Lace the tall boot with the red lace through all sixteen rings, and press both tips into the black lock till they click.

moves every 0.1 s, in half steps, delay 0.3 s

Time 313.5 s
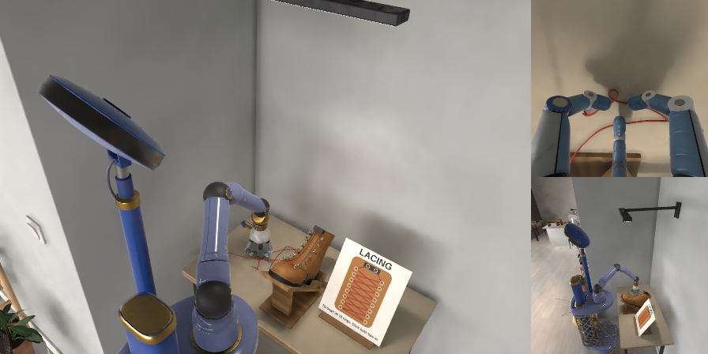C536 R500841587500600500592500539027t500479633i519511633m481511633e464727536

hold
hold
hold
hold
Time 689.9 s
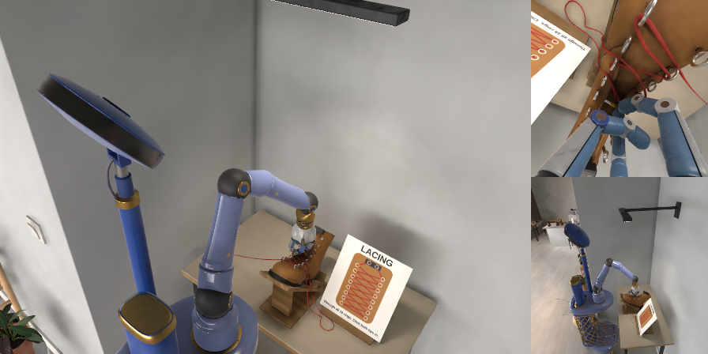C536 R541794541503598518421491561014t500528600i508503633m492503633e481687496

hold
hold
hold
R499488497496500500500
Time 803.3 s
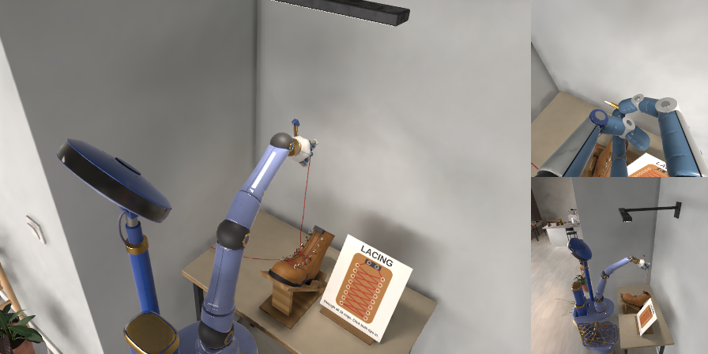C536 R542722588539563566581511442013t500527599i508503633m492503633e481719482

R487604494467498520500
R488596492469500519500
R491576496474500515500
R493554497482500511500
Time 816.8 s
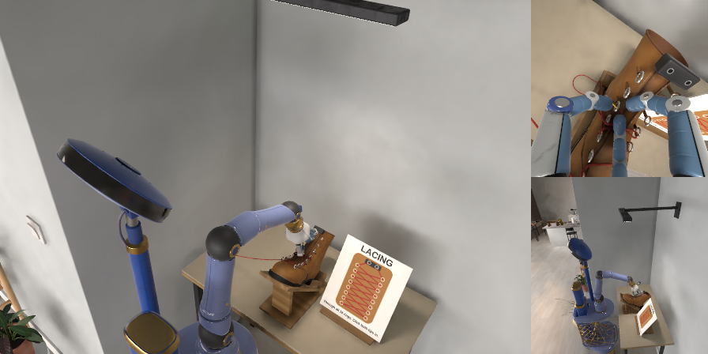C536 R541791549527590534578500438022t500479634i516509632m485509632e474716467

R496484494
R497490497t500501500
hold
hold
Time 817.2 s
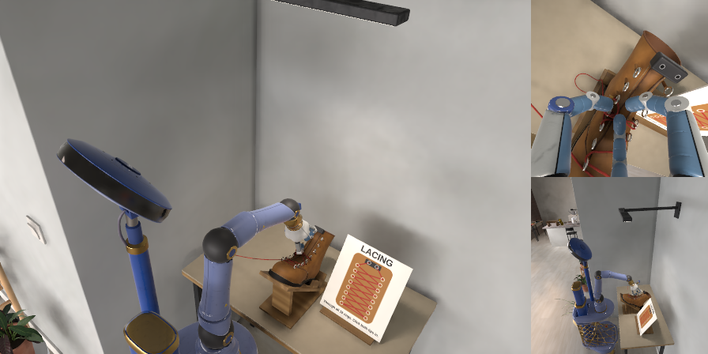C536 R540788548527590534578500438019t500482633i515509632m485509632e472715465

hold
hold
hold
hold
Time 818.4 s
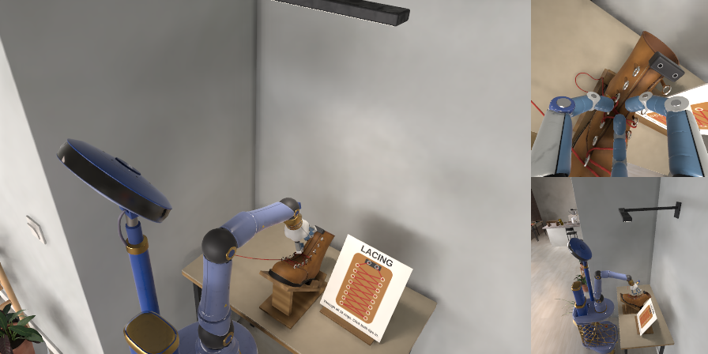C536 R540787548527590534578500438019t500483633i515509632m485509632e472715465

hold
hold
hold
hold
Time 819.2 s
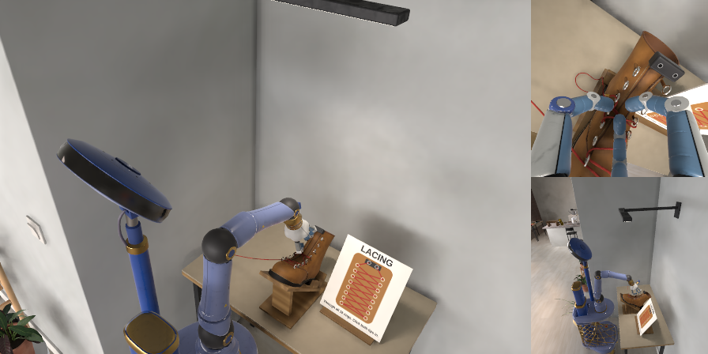C536 R540787548527590534578500438019t500483633i515509632m485509632e472715465

hold
hold
hold
hold
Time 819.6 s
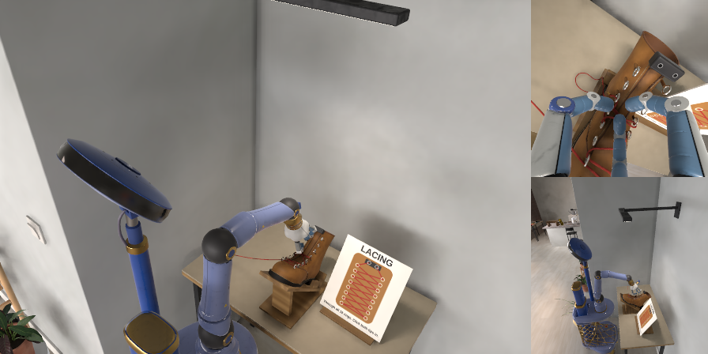C536 R540787548527590534578500438019t500483633i515509632m485509632e472715465

hold
hold
hold
hold
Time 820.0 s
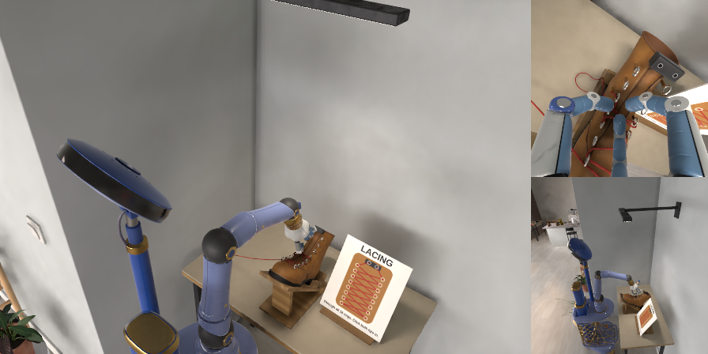C536 R540787548527590534578500438019t500483633i515509632m485509632e472715465

hold
hold
hold
hold
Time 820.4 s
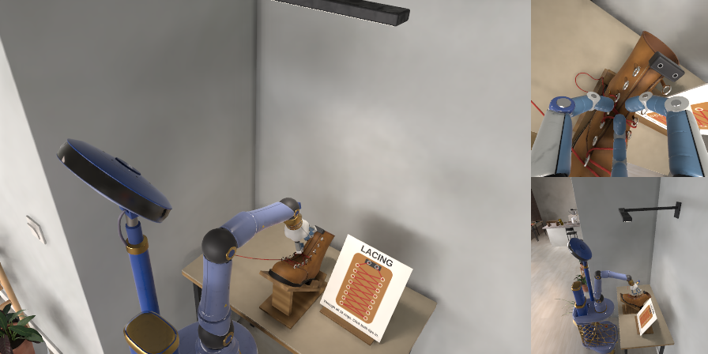C536 R540787548527590534578500438019t500483633i515509632m485509632e472715465

hold
R499500502498500499500
R495502506486502492500
R488502512472504483500
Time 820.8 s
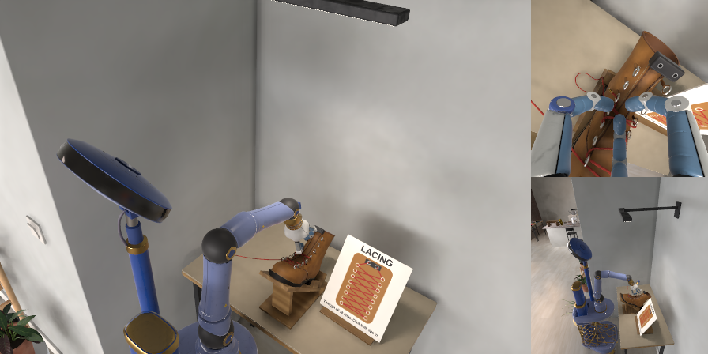C536 R540787548527590534578500438019t500483633i515509632m485509632e472715465

R482504520457504474500
R480506526445506466500
R481510529439508460500
R481516527438510457500
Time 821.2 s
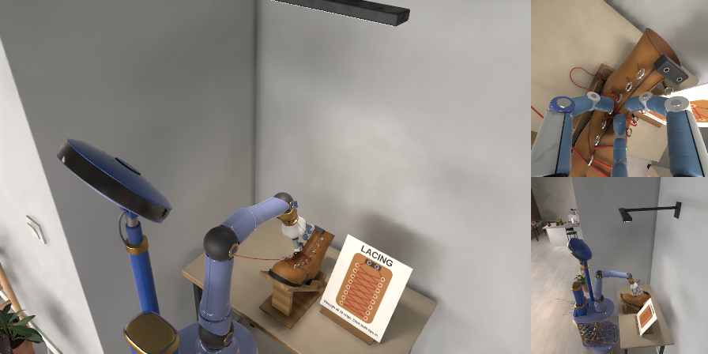C536 R538788549537591517576480438019t500483633i515509632m485509632e474716471

R486528522439512455500
R489540519443514452500
R492546514448514450500
R493548510450514451500
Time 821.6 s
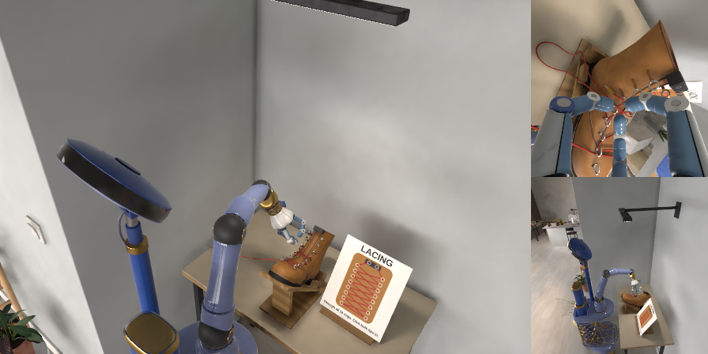C536 R535792554564571471556431455019t500483633i515509632m485509632e478723493

R497540507460512462500
R498528504474508475500
R500512500486504487500
hold
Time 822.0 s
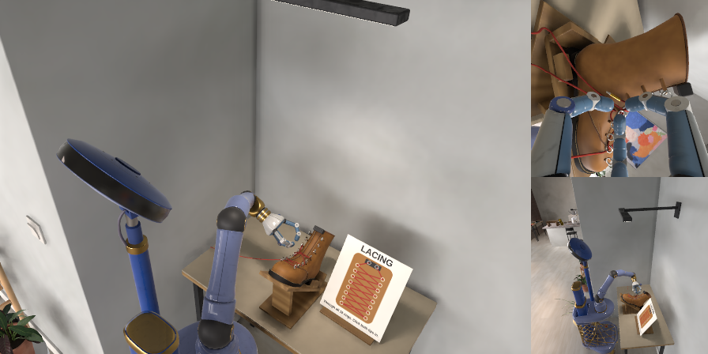C536 R534799556576539448530408475019t500483633i515509632m485509632e477738516

R500502500
hold
hold
hold
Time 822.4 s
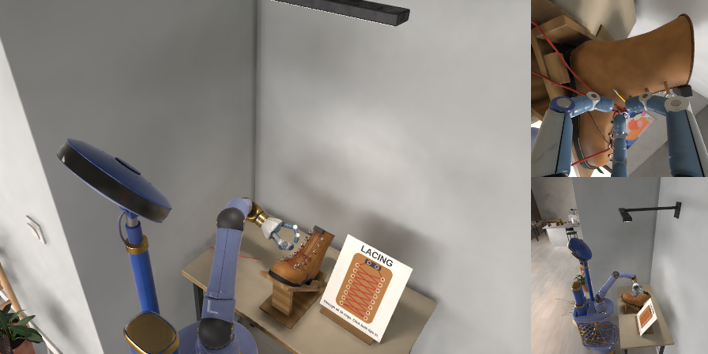C536 R534801556577532445525405480019t500483633i515509632m485509632e476742520

hold
Rt500505503
Rt500504504
Rt500509497
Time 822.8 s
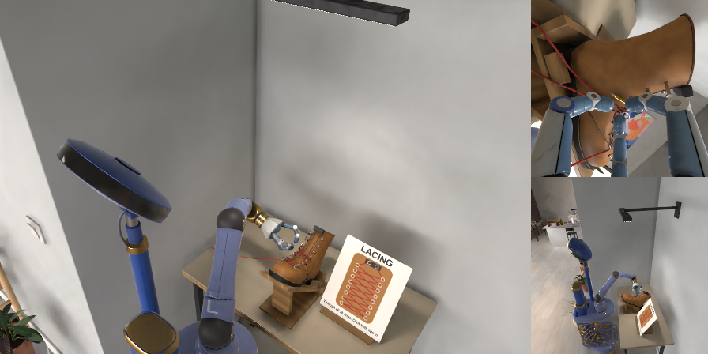C536 R534801555577532445525405480019t500483633i515509632m485509632e476742520

Rt500510495
Rt500510495
Rt500510494
Rt500509494
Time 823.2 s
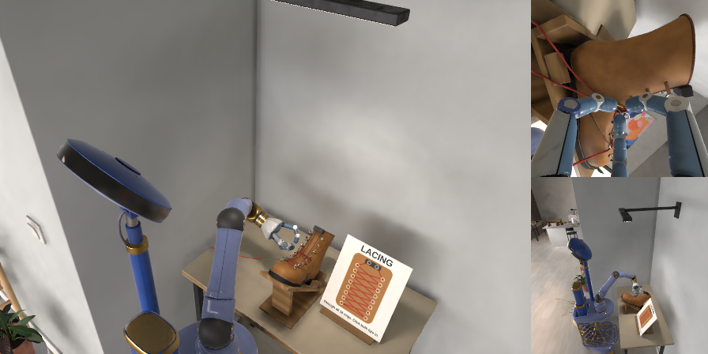C536 R534801555577532445525405480013t500491632i515509632m485509632e476742520

Rt500509493
Rt500509493
Rt500508493
Rt500508492
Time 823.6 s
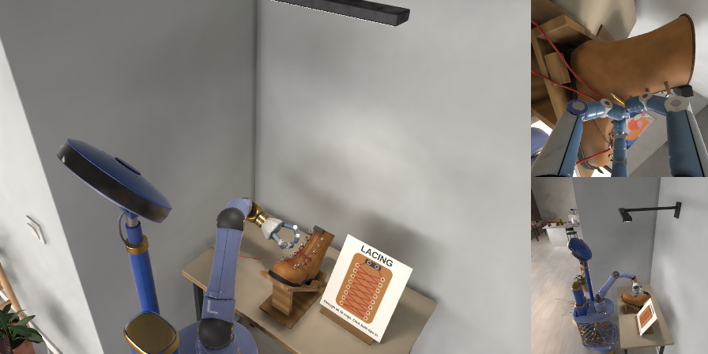C536 R534801555577532445525405480009t500503625i515509632m485509632e476742520

Rt500508492
Rt500507492
Rt500507492
Rt500507492
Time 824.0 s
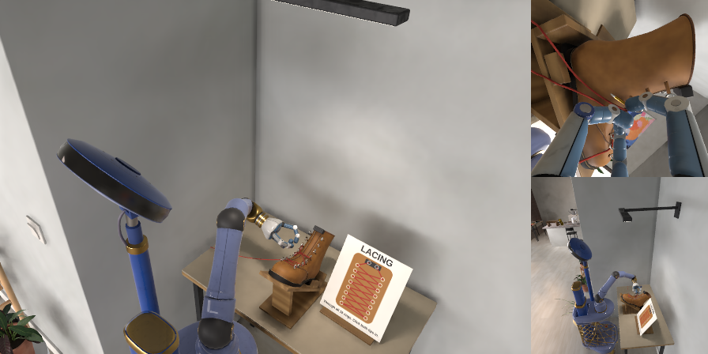C536 R534801555577532445525405480016t500513616i515509632m485509632e476742520

Rt500506492
Rt500506492
Rt500506492
hold
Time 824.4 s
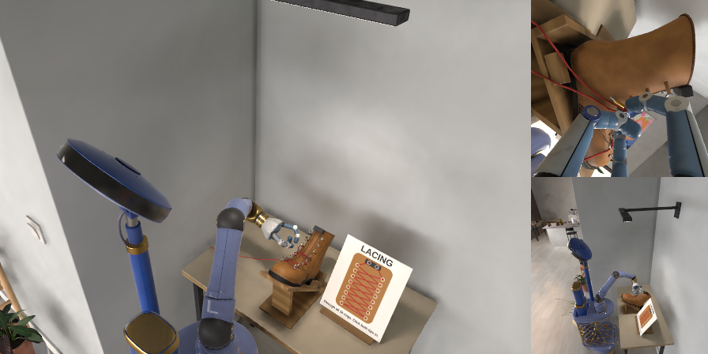C536 R534801555577532445525405480022t500522606i515509632m485509632e476742520

Rt500502497
Rt500501500
hold
Rt500500502
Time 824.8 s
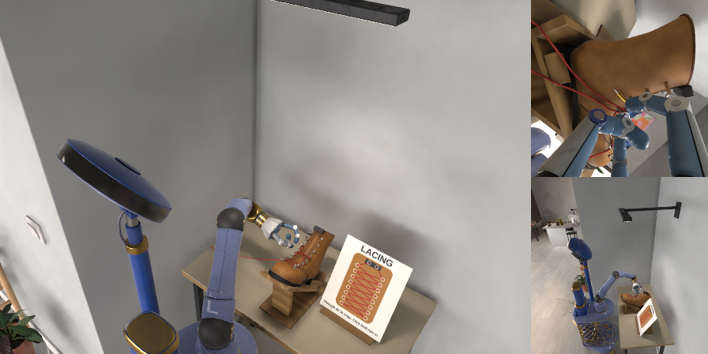C536 R534801555577532445525405480026t500527599i515509632m485509632e476742520

Rt500500501
Rt500499498
Rt500499499
Rt500499498
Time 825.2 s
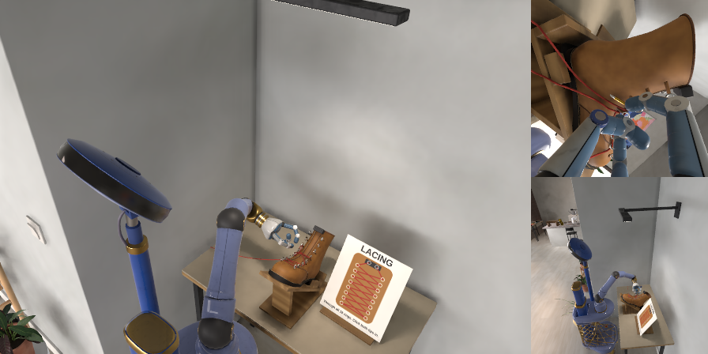C536 R534801555577532445525405480026t500527600i515509632m485509632e476742520

Rt500500499
hold
hold
Rt500500501
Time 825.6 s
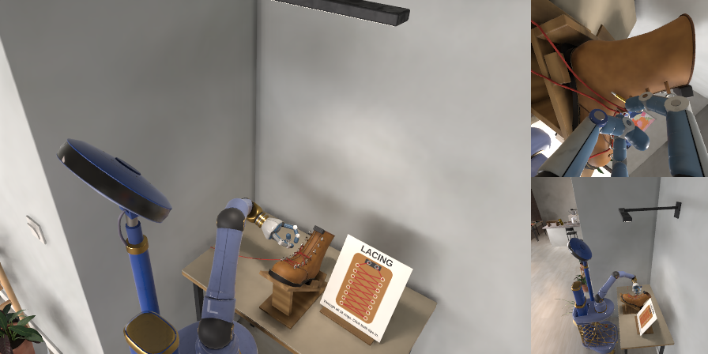C536 R534801555577532445525405480025t500527598i515509632m485509632e476742520

hold
Rt500501502
hold
Rt500500498
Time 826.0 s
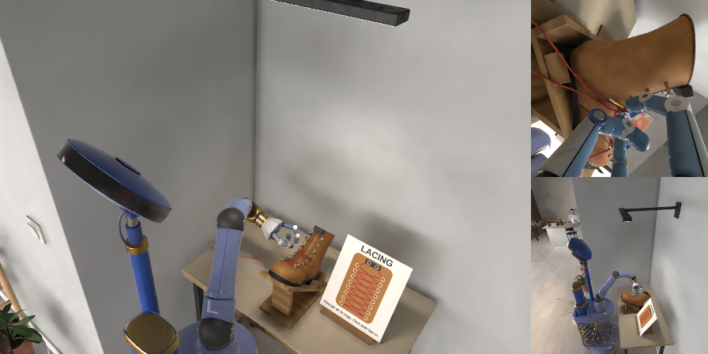C536 R534801555577532445525405480025t500527598i515509632m485509632e476742520

Rt500499499
Rt500499499
Rt500499499
Rt500500499
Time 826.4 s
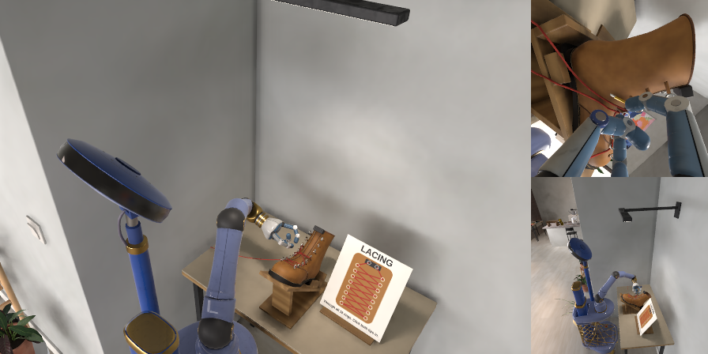C536 R534801555577532445525405480026t500527598i515509632m485509632e476742520

Rt500501500
Rt500501501
Rt500501502
Rt500500502
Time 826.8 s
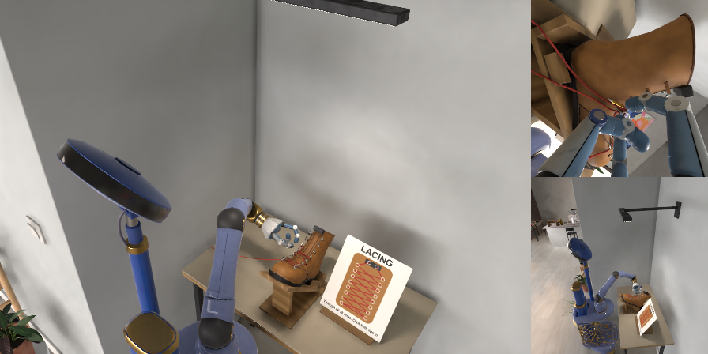C536 R534801555577532445525405480025t500527597i515509632m485509632e476742520

hold
Rt500499499
hold
hold
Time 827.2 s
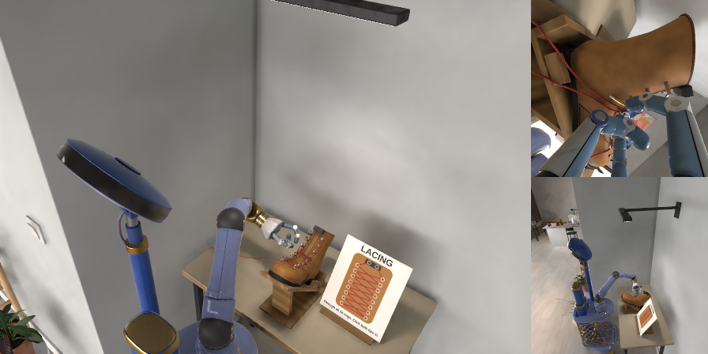C536 R534801555577532445525405480026t500527600i515509632m485509632e476742520

R512504492t500500499
R524508486
R526508485
R518506489t500500501
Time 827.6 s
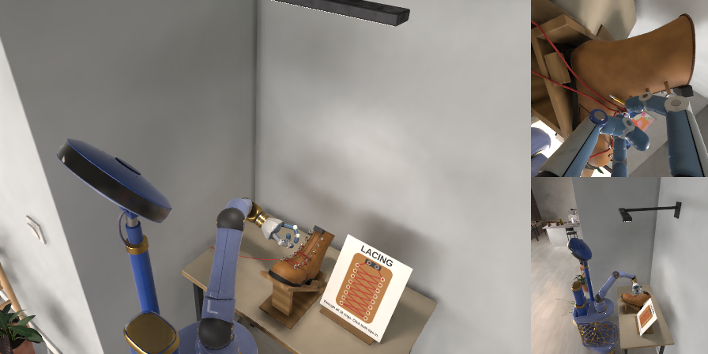C536 R535801555577532445525405480025t500527598i515509632m485509632e476742520

hold
Rt500501502
R500500500
Rt500500498
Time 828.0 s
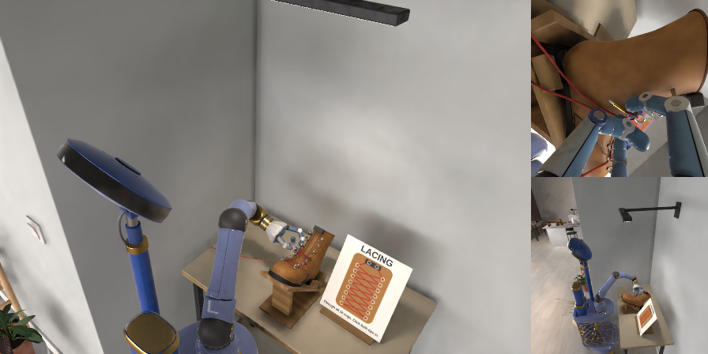C536 R539803553577532445525405480025t500527598i515509632m485509632e478741519

Rt500499499
R501500498t500499499
Rt500499499
R503500499t500500499
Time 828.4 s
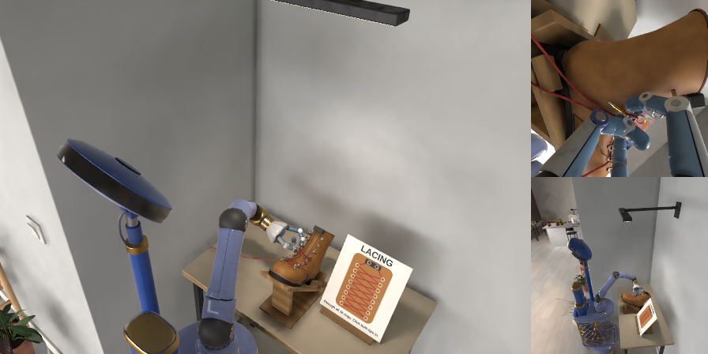C536 R539803553577532445525405480026t500527598i515509632m485509632e478741519

R503500497t500501500
R503500497t500501501
R503500497t500501502
Rt500500502
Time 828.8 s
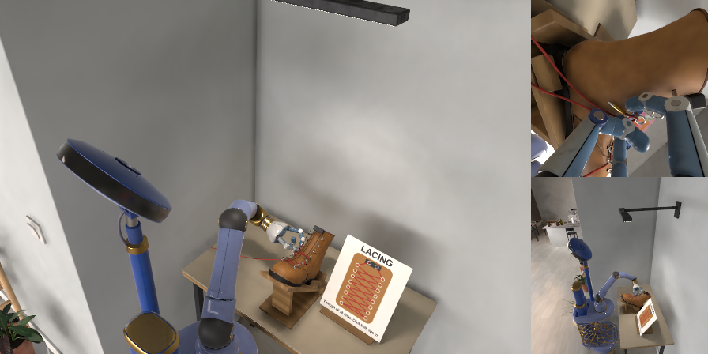C536 R539803552577532445525405480025t500527597i515509632m485509632e478741519

R503502497
Rt500499499
hold
hold
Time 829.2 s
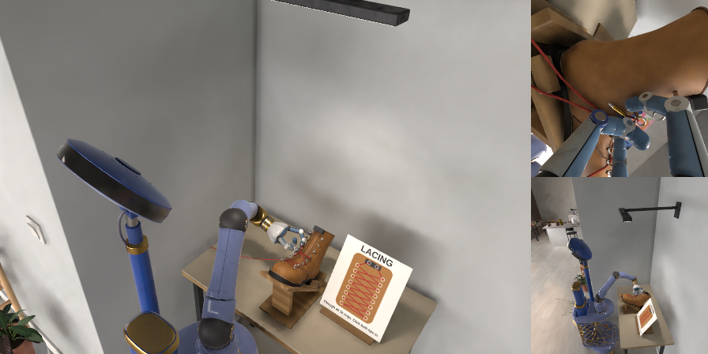C536 R540803552577532445525405480026t500528600i515509632m485509632e478741519

Rt500500499
hold
hold
R497498501t500500501
